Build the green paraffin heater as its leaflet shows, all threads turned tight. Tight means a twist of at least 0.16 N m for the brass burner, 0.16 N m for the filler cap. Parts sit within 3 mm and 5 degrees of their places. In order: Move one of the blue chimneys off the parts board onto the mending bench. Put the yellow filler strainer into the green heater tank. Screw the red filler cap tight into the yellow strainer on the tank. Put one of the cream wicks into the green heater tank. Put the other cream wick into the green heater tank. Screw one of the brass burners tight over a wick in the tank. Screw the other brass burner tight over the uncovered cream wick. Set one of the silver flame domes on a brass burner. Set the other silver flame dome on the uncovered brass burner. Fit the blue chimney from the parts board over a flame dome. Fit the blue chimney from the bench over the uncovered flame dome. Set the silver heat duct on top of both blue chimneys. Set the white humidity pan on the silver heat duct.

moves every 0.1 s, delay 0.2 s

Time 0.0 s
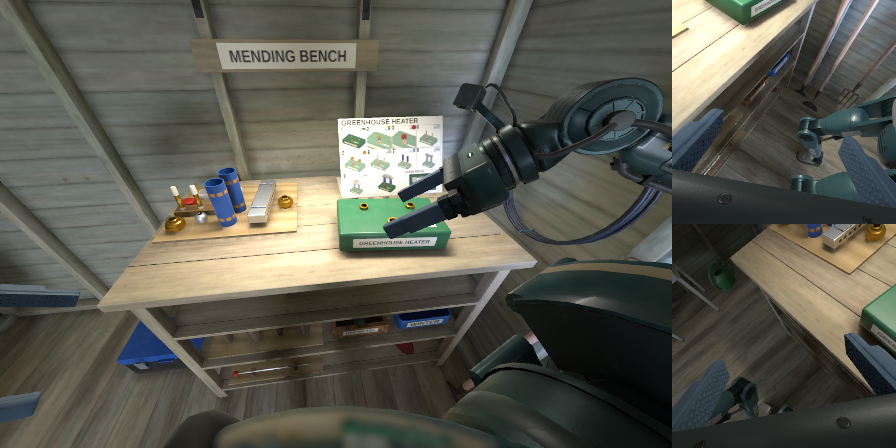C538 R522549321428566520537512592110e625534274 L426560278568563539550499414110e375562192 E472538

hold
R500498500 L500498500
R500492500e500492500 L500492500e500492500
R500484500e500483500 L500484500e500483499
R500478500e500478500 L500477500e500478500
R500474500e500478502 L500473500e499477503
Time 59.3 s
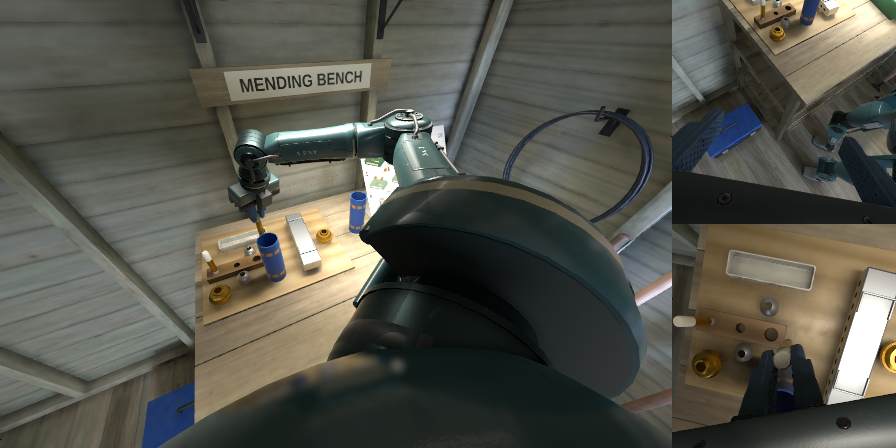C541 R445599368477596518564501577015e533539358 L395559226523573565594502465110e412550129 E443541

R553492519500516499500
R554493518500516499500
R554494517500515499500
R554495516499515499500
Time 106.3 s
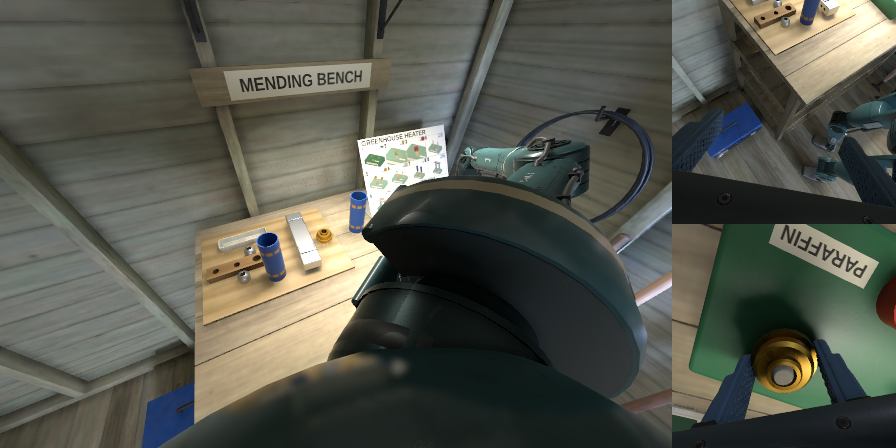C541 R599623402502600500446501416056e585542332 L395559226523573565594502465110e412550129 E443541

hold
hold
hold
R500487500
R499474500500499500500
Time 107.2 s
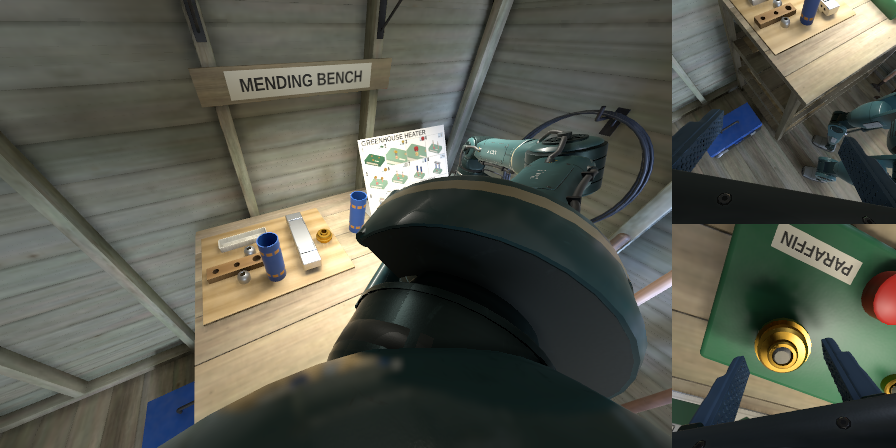C541 R598615402502600500449501414070e587539330 L395559226523573565594502465110e412550129 E443541

R466485498500467500500e503497496
R465488497500466500503
R465491497500466500500
R465492497499466500500
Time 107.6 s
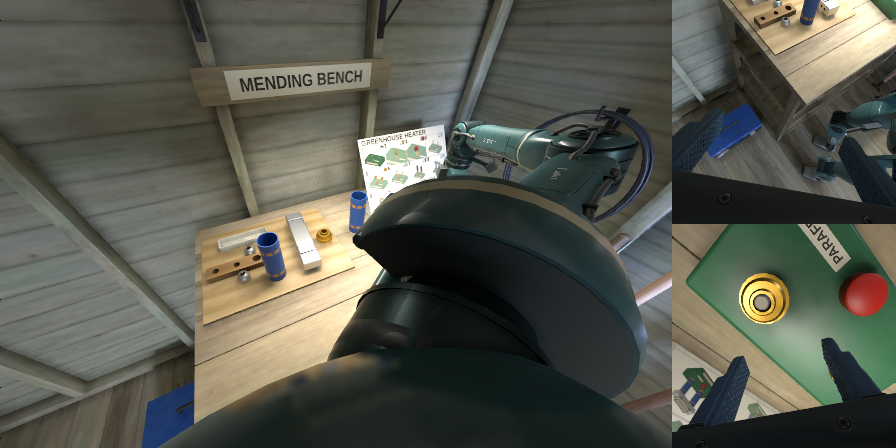C541 R585606401502600500489500401070e590537327 L395559226523573565594502465110e412550129 E443541

R465493498499466501500
R465493498500466501500e497502504
R466494497500467500500e496504506
R466495497500467500500e495504507
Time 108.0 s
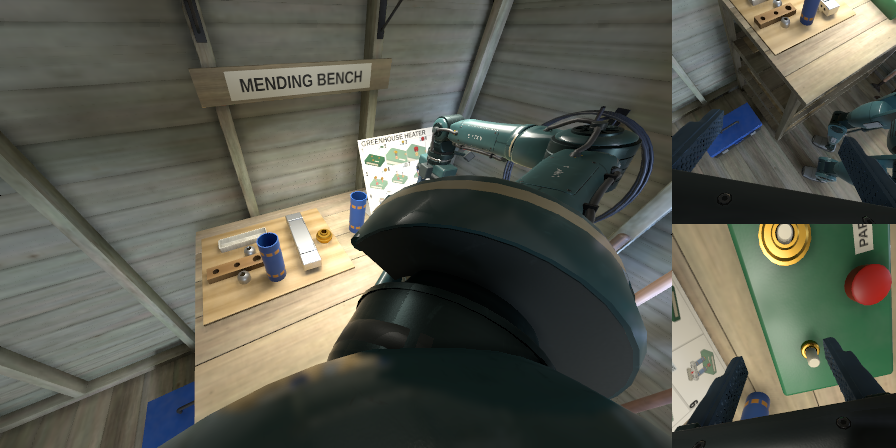C541 R572603399502600500533499406073e589535328 L395559226523573565594502465110e412550129 E443541

R465496498500466500500
R465496498500466501500
R466497497500467500500
R466497497500467500500
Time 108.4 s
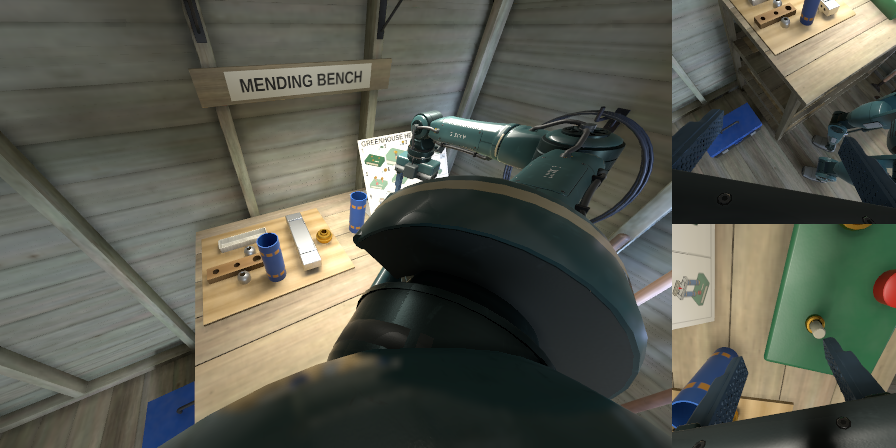C541 R555600398502600500578499438073e587536330 L395559226523573565594502465110e412550129 E443541

R465498497500466500500
R465498497500466500503
R465499497499466500500
R466500498499466500500e487506513
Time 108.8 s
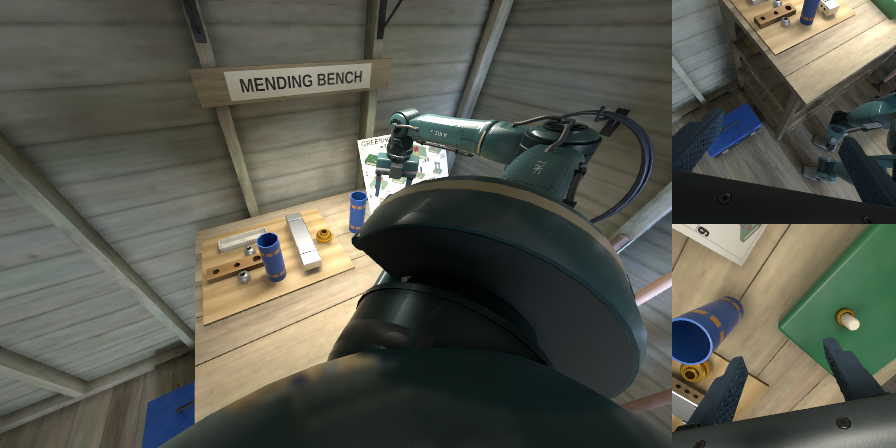C541 R542599397501600500597499477073e583536335 L395559226523573565594502465110e412550129 E443541

R466501498500466501500
R466501498500466501500
R466501497500466500500
R465502497500466500500
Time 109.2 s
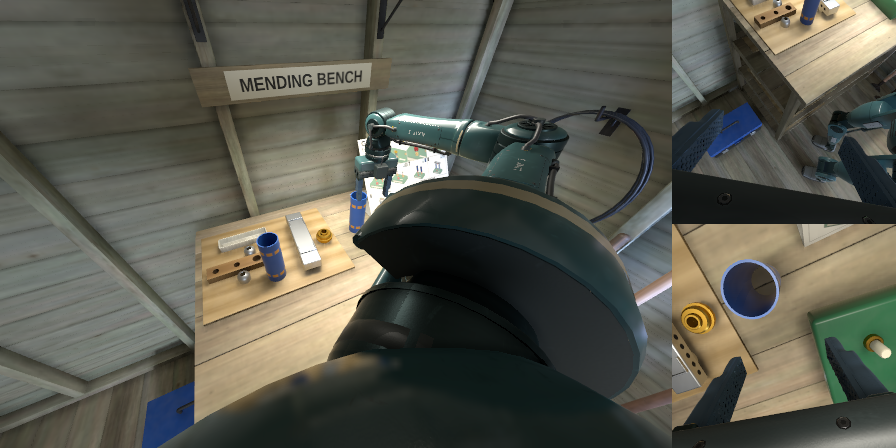C541 R526599395501600500594499533076e577538341 L395559226523573565594502465110e412550129 E443541

R465504497500466500500
R466505498500467500500
R466507498500466500500
R465510497500466500503
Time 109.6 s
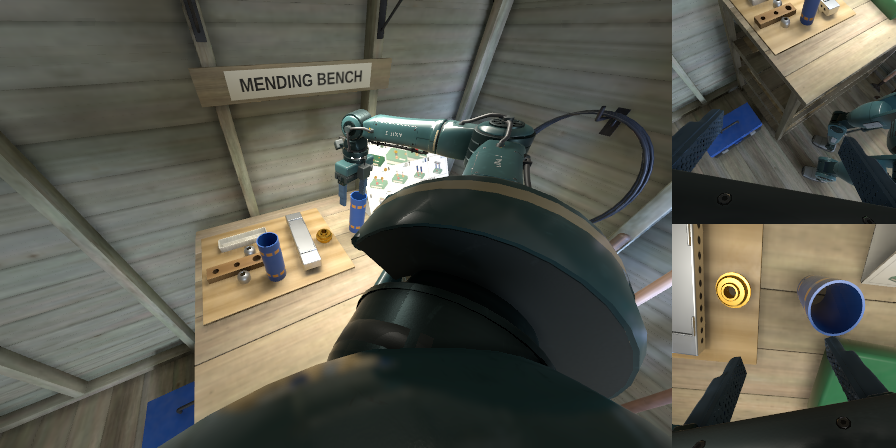C541 R511600394501600500566499575076e569539347 L395559226523573565594502465110e412550129 E443541

R466514497500467501500
R467520498500468501500
R477530499500477500500
R487537499500486500500
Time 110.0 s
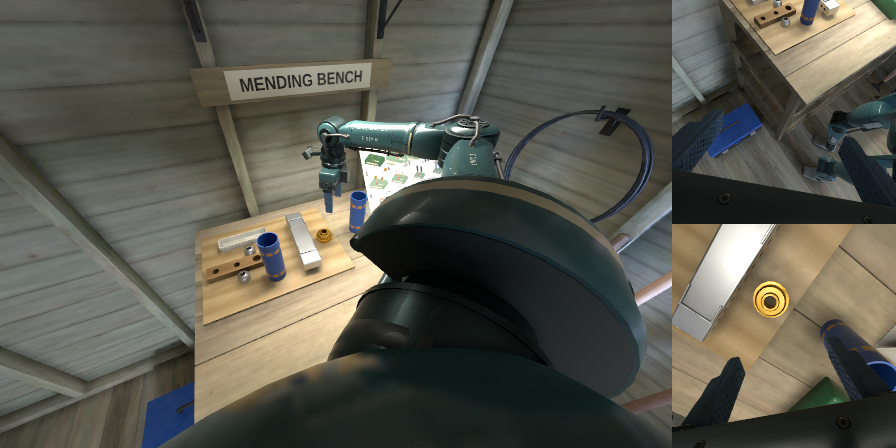C541 R496605392501600500522500597079e559541352 L395559226523573565594502465110e412550129 E443541

R495535500
R499528500
R500515500
hold
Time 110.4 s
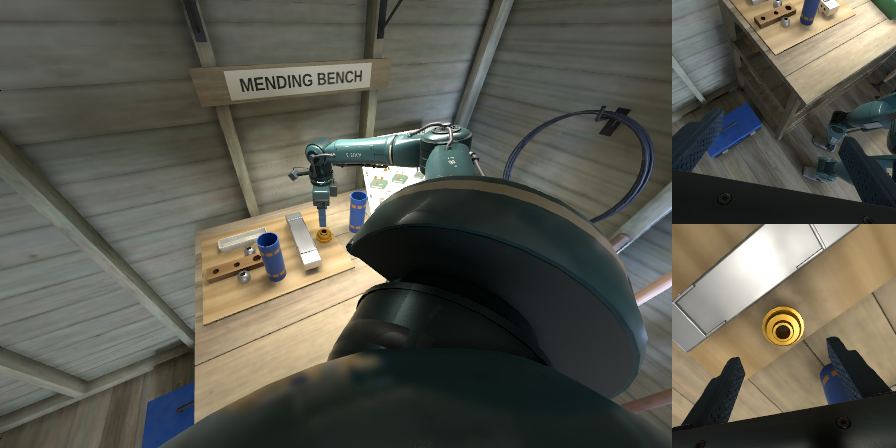C541 R489619392501600499499501600079e551544354 L395559226523573565594502465110e412550129 E443541

hold
hold
R500511499e498498501
R500522498500499500500
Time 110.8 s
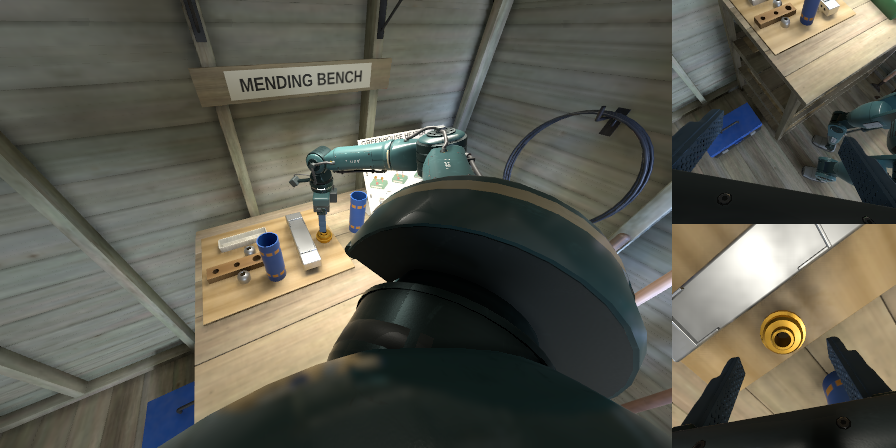C541 R489622392501600499499501600079e551545355 L395559226523573565594502465110e412550129 E443541

R500529499
R501531500
R500528500
R500522500
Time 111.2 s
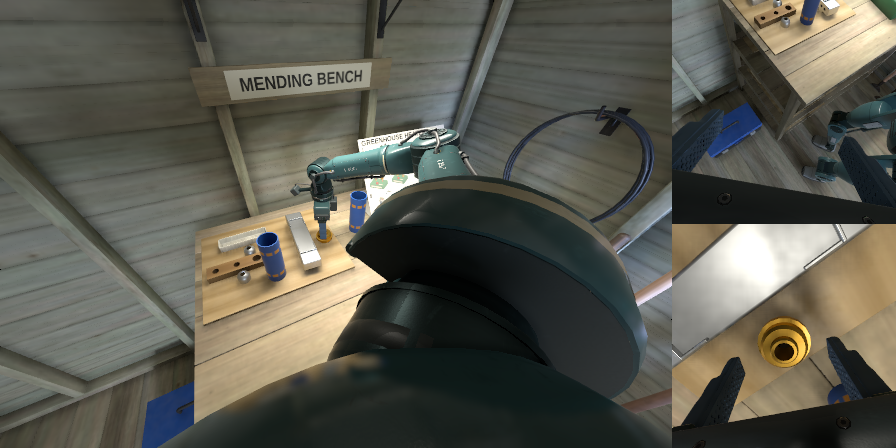C541 R489632391501600499498501600079e549546355 L395559226523573565594502465110e412550129 E443541

R500513500
hold
hold
R500500500501500500468
